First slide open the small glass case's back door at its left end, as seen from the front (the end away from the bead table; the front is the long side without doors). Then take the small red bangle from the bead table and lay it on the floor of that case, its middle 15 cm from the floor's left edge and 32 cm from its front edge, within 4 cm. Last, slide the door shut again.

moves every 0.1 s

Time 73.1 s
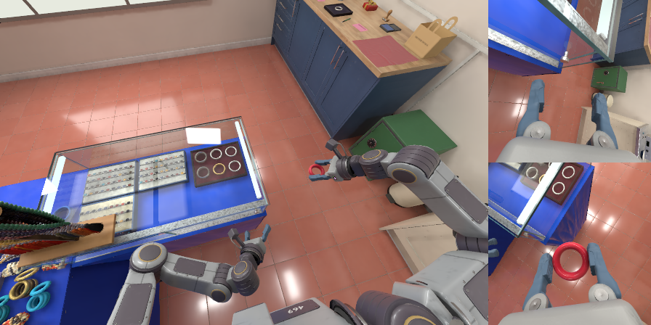C563 R560630313452583528551500586051e618584251 L510661267526569567583449521072e432626243 E485563

L500506506501499500500
L500512511503498500500
L500517516504497501500
L500521521505497501500
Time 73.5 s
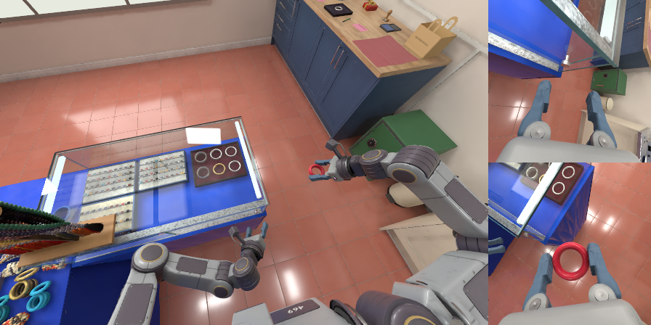C563 R560630313452583528551500586051e618584251 L510665270524567570583448521050e433626243 E485563

L500523523506496501500
L500524524506496502500e511508497
L500524525506496502500
L500523524505497501500
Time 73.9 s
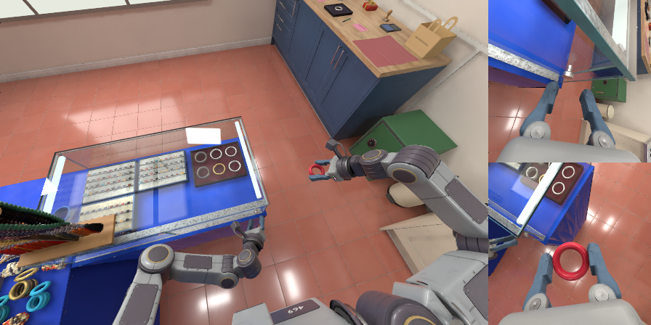C563 R560630313452583528551500586051e618584251 L510672278520563575583449522033e436628242 E485563

L500521523504498501500
L501518521503498501500
L501515518
L502511515
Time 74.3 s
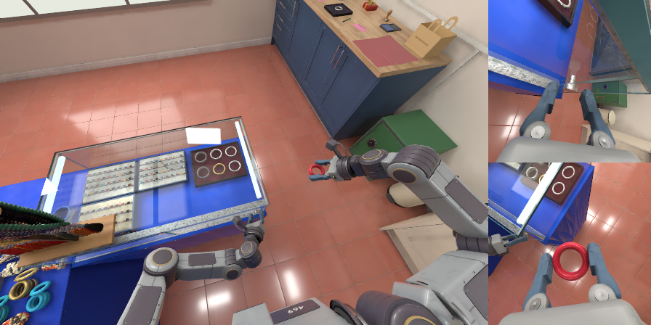C563 R560630313452583528551500586051e618584251 L511678285518561577583449522033e439631240 E485563

L502508511
L501505508
L501504505
L500502503
